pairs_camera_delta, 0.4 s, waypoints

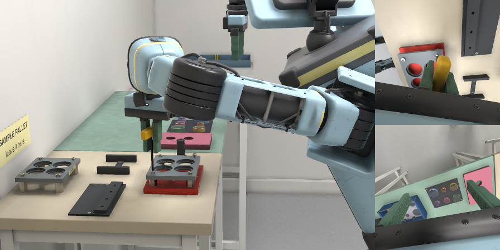R 157 -223 1812, 2 96 26, -22 26 -94, 110. L -82 50 1344, 2 96 27, -91 -10 41, 15. Base. Camera 511, -2 -96 -26

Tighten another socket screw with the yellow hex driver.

R: position x=+0 y=-1 z=+0 | L: position x=+0 y=+1 z=+0 rotation rx=+0.7 ry=+50.3 rz=+14.0 grip=-15
